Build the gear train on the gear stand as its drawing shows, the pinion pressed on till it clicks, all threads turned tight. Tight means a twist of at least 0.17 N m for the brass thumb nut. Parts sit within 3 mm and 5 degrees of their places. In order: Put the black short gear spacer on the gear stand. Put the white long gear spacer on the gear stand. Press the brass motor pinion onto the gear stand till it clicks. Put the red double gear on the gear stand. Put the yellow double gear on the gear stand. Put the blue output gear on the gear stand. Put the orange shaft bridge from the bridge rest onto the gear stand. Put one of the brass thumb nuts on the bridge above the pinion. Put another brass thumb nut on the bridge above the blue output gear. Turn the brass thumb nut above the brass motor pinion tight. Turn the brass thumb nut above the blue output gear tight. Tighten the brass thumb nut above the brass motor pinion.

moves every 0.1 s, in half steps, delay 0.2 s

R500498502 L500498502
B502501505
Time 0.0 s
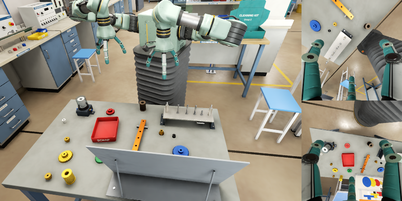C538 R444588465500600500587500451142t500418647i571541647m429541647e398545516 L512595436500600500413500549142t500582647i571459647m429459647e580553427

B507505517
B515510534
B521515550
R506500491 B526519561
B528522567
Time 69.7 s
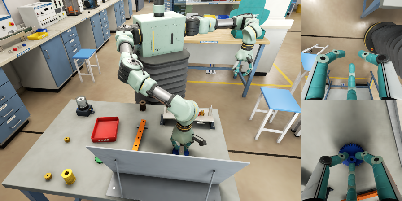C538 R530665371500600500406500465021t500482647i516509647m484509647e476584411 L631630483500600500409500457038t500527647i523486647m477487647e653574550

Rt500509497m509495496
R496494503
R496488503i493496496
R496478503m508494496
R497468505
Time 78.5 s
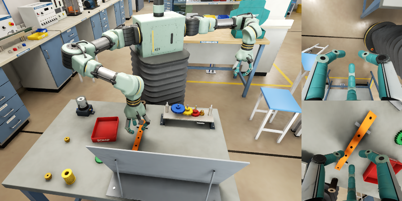C538 R480649392500600500401500515044t500470646i526515647m474515647e418570420 L631630483500600500409500457038t500527647i523486647m477487647e653574550

R496542503
R496550503500502498500
R498552502
R498548502
R498536502
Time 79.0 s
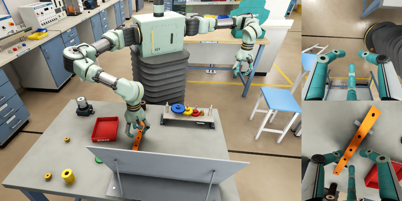C538 R479657392500600500401500517046t500469646i527515647m473515647e419575420 L631630483500600500409500457038t500527647i523486647m477487647e653574550

R498526502
hold
R498504502
hold
hold
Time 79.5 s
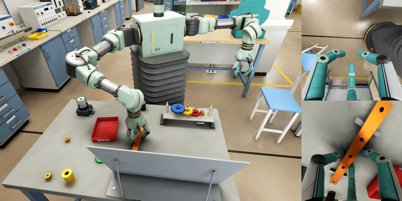C538 R479666392500600500402500518046t500469646i527515647m473515647e420579419 L631630483500600500409500457038t500527647i523486647m477487647e653574550

Rt500504500i495497500m505498500
hold
Rt500504500i495497500m505497500
Rt500504500i495497500m505497500
Rt500499500i495497500m505497500
Rt500499500i499500499m505497500
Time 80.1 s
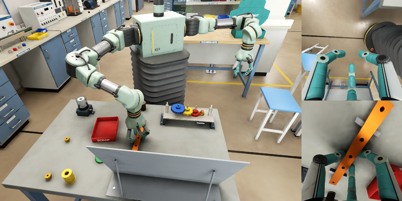C538 R479666392500600500402500518038t500472646i523513647m477513647e419579419 L631630483500600500410500457038t500527647i523486647m477487647e653574550

Rm505496500
Rm505496500
Ri501500500m506496499
Rm507495499
Rm502498499
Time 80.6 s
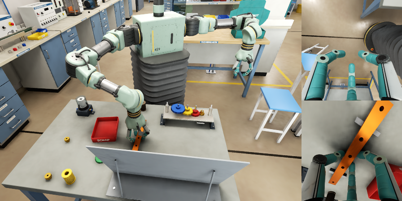C538 R479666392500600500402500518033t500471647i520512646m483511648e419579419 L631630483500600500409500457038t500527647i523486647m477487647e653574550

Rt500505498i496497498m505496497
Rt500507498i494496498m506495496
Ri494497498
Ri497498499m504494497
Ri499498499
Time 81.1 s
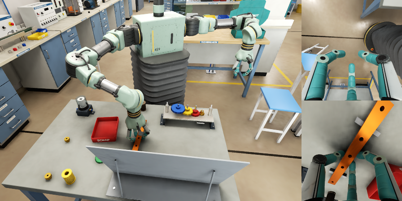C538 R479666392500600500402500518028t500471646i518511645m487510647e419579419 L631630483500600500409500457038t500527647i523486647m477487647e653574550

R498496500m502493498
R498492500
R500484500
R500472502500504500500i500497500
R500456502500512500500
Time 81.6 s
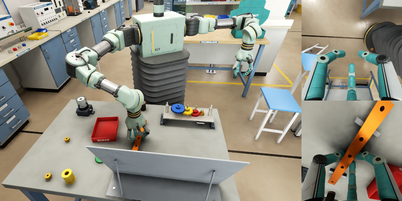C538 R479666392500600500402500518026t500471647i516510645m488509646e419579419 L631630483500600500409500457038t500527647i523486647m477487647e653574550

R503438504500522500500
R510418508500534500500
R521400512500546500500
R538394519500552500500
R554398527500556502500e538448485
